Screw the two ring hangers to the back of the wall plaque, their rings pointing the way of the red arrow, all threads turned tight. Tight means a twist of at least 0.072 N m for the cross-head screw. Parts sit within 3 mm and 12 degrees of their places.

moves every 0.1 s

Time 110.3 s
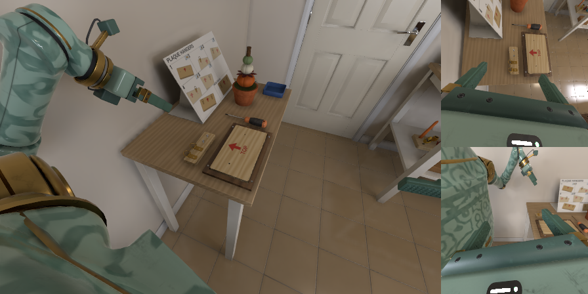C546 R549553270410518541536477590110e599599203 L456564354540576551580499439110e390576305 E537546

hold
B501499500
B505497500
B511494500
B516490500
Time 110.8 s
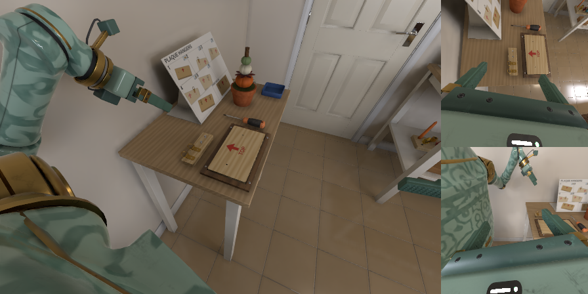C545 R549553270411518541536477590110e598599202 L457564354540576551580498439110e390576305 E537546

B521487500
B525485500
B528483500
B529482500
B530482500
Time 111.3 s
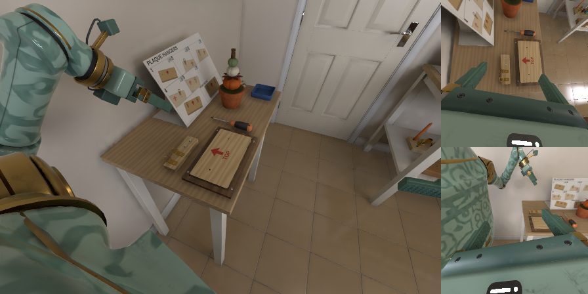C546 R549553270411518541536478590110e597599202 L457564354540576551580499439110e389576305 E537546

B531481500
R500500500 L500500500 B530482500
B528483500
B525485500
B521488500
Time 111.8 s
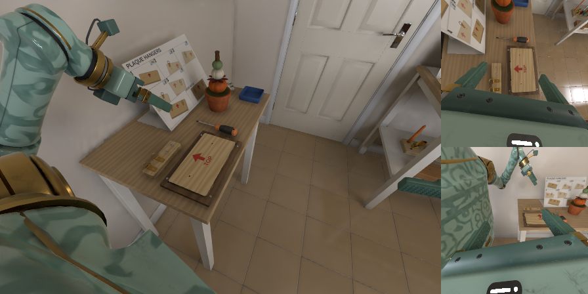C546 R549553270410518541536478590110e597599202 L456564354540576551580499439110e389576305 E537546

B516491500
B511493500
hold
B502498502
B503496507
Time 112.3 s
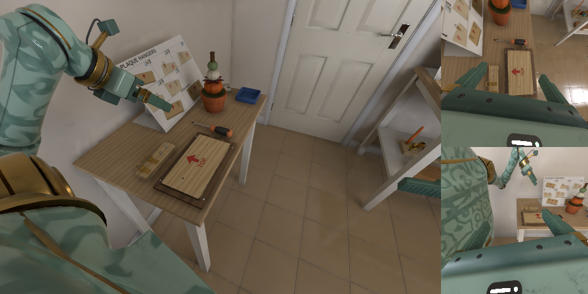C545 R549553270410518541536477590110e599599202 L456564354540576551580499439110e391576306 E537546

B505493513
B507490518
B510487524
B513484530
B515482536
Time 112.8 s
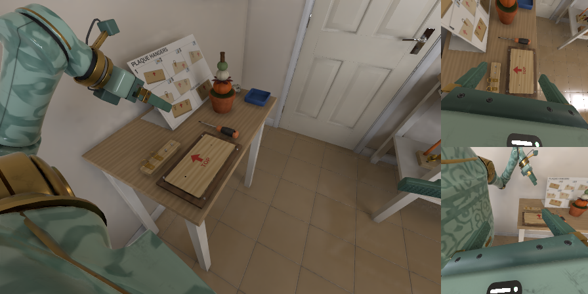C546 R549553270411518541536478590110e597599201 L456565354540576551580498439110e390576307 E537546

B517479542
B520475548
B522473552
B524471556
B527468562
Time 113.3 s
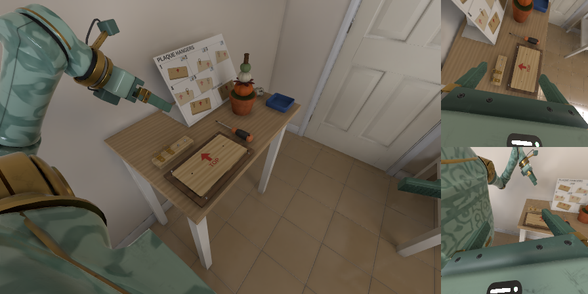C546 R549553270411518541536477590110e599599203 L457565354540576551580498439110e391576305 E537546

B529466566
B530464569
B532462573
B534461577
B535460579
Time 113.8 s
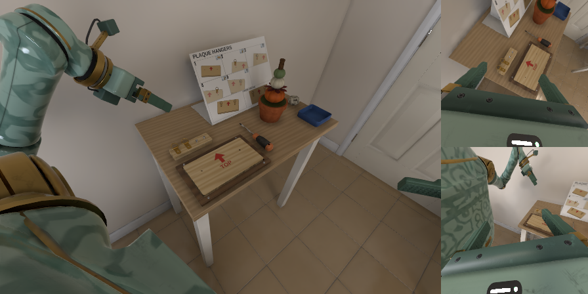C545 R549553270410518541536478590110e595599200 L456564354540576551580499439110e390576308 E537546

B536459581
B537458583
B537458584
B538456587
B539456587
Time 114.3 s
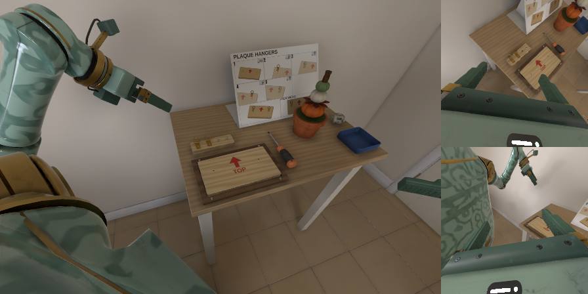C546 R549553270410518541536478590110e595599199 L456564354540576551580498439110e390576309 E537546

B539456587
B538456586
B537457585
B537458584
B537457584
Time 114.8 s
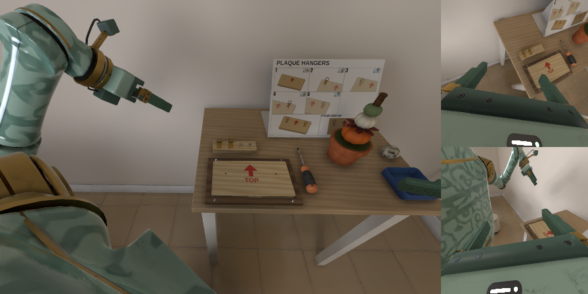C545 R549553270410518541536478590110e595599200 L456564354540576551580499439110e390576308 E537546

B535459579
B535460578
B534462576
B532463573
B530464570
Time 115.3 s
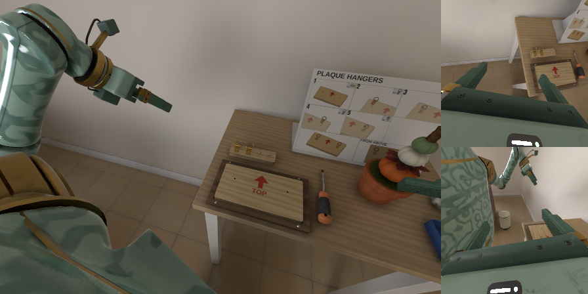C546 R549553270410518541536478590110e596599200 L456565354540576551580499439110e390576308 E537546

B527467564
B526469560
B525471557
B522473552
B519476546
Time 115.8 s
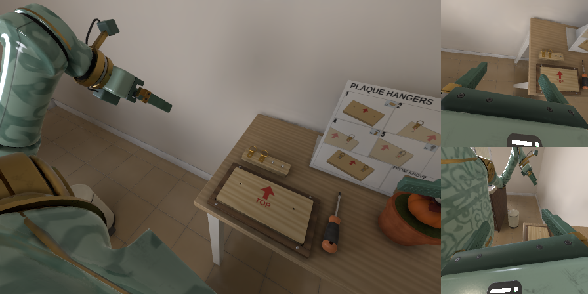C546 R549553270410518541536478590110e596599201 L456565354540576551580499439110e390576307 E537546

B518478541
B515481535
B512484530
B510488524
B508491518
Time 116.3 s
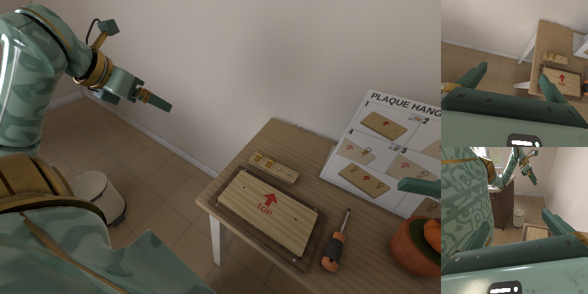C545 R549553270410518541536478590110e598599202 L456564354540576551580499439110e390576306 E537546

B505494512
B502497506
hold
hold
hold
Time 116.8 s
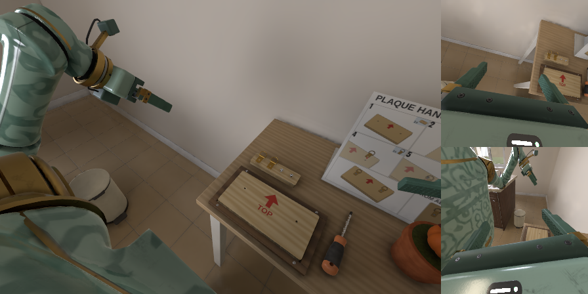C546 R549553270410518541536478590110e599599203 L456565354540576551580499439110e390576305 E537546

hold
hold
hold
E488503
E461509
E427516
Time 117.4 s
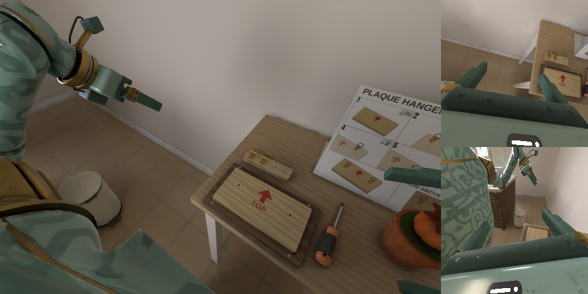C547 R546553275407518533529478593110e601599211 L446564350536576554584499446110e385576296 E532547

E400522
E390524
E400522
E428516
hold
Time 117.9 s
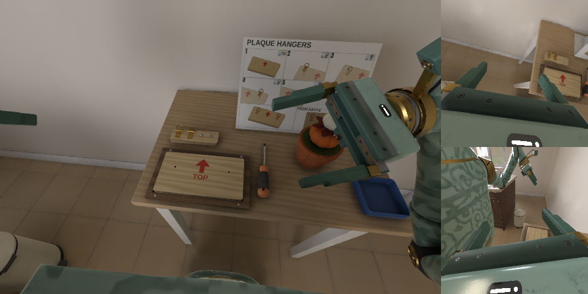C553 R520551294403518484480478595110e598597264 L396562312505576565600499493110e368574235 E503553

hold
hold
hold
hold
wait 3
R497502499498500498500
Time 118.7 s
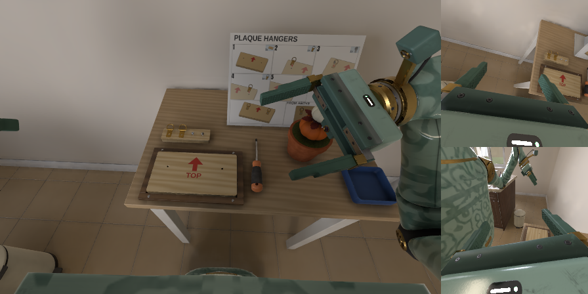C553 R518551294404518481477478595110e597597268 L394562308503576565600499497110e368574230 E501554

R494505498496500494500
R490508497493500490500
R487512497490501487500e506486514
R485516497488503483500e508482516
R486521496487505480500e509478518
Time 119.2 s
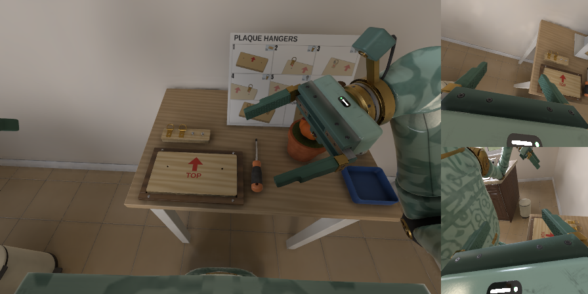C553 R512556293408534479476497597110e599591274 L394562308503576565600499497110e368574230 E501554

R488526496486508477500e510475518
R491531498485512474500e510471520
R495535501485516472500e511467519
R502537504486520471500e512465517
R510539507488524471500e512462515
